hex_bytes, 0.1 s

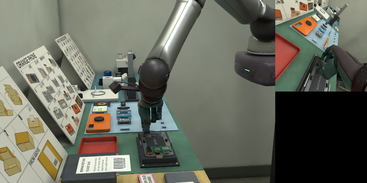R 15 371 923, 0 100 1, -7 -1 100, 6, tips 18 32 106, 18 63 108, 6 43 74, -10 41 66, -22 39 60. Base. Camera 406, -1 25 97, 100 2 0

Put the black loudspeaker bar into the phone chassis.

7DB9047EA800800800EF7800800800800800800800800800800800800800800800800800800
